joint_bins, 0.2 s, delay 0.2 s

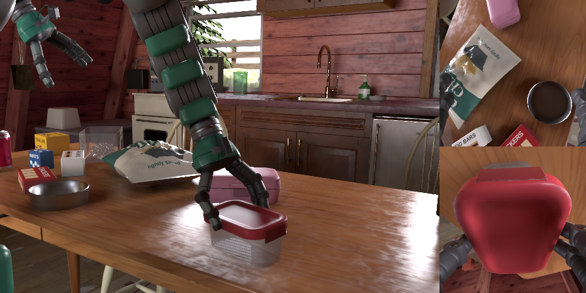R joints 10 11 -3 29 -38 14 51, 485 -441 74, -13 -48 -87, 89 -44 11, 86, tips 0 -51 146, 12 53 147, -12 52 147. L joints -12 2 12 27 0 13 6, 582 53 327, 37 -44 -82, -93 -12 -35, 126, tips 0 75 145, 12 -74 147, -12 -74 147. Camera -184 -720 321, 89 42 -17, 43 -90 1

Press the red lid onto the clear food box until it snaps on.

129 129 137 125 125 132 114 144 128 128 128 128 128 128 128 128 128 128 128 128 128 128 128 128 255 128 128 128 128 128 128 128 128 128
